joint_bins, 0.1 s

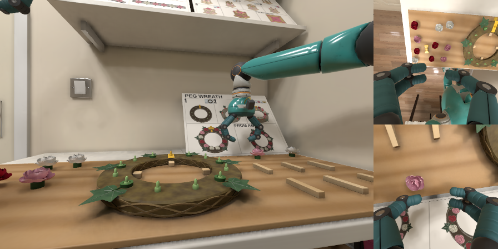R joints 112 63 -73 68 96 -95 -52, 627 -276 923, 0 0 -100, 13 99 0, 49, tips 0 -34 130, 12 32 131, -12 32 131. L joints 163 77 -106 81 -55 110 -53, 480 284 1179, 0 0 -100, 0 -100 0, 32, tips 0 25 130, 12 -24 131, -12 -24 131. Torso joints 384. Base. Head -9 0. Camera 184 -15 981, 99 -16 0, -16 -99 0

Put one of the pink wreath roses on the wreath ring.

127 131 128 129 128 128 125 99 128 128 128 128 128 128 128 128 128 128 128 128 128 128 128 128 66 128 128 128 128 128 128 128 128 128 128 128 128 128 128 128
